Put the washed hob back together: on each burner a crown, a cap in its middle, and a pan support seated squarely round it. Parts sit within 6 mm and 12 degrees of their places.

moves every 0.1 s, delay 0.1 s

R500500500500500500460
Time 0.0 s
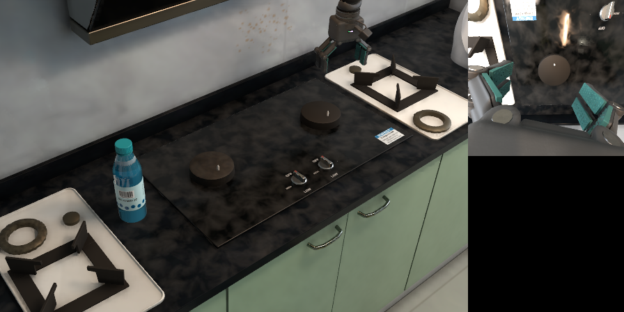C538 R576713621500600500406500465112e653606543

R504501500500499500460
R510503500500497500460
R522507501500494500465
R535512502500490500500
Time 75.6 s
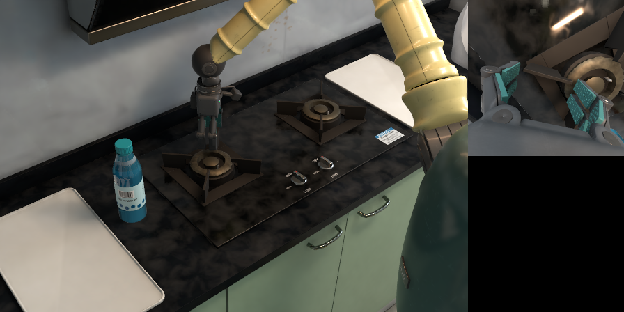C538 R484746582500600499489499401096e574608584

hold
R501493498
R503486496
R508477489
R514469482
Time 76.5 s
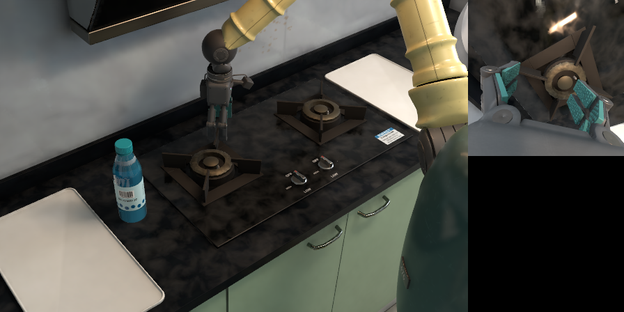C538 R493728570499600499489499401096e587592572

R514479481e493460440
R511484484e493471451
R508490490e496483468
R503496497e498493485
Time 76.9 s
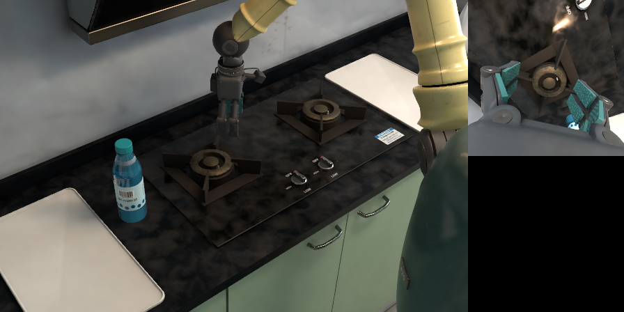C538 R499720562499600499489499401096e585578551

Re499499497
hold
hold
hold
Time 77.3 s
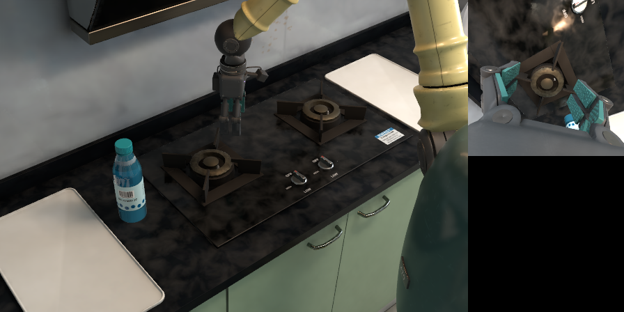C538 R500720562500600499489499401096e585578550

hold
hold
hold
hold
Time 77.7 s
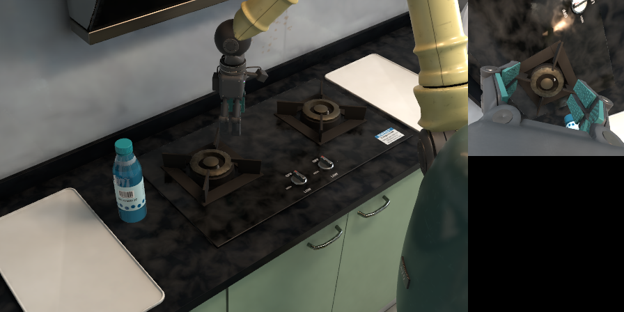C538 R499720562500600499489499401096e585578550

hold
hold
hold
hold
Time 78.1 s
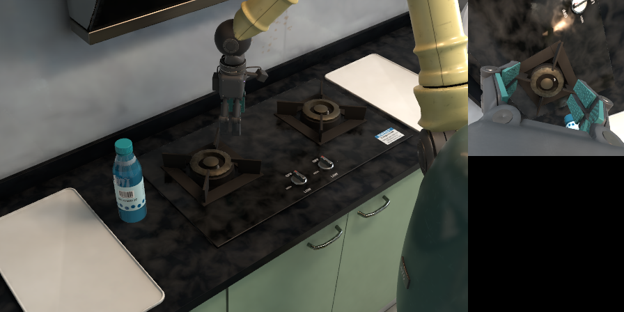C538 R499720562500600499489499401096e585578550

done
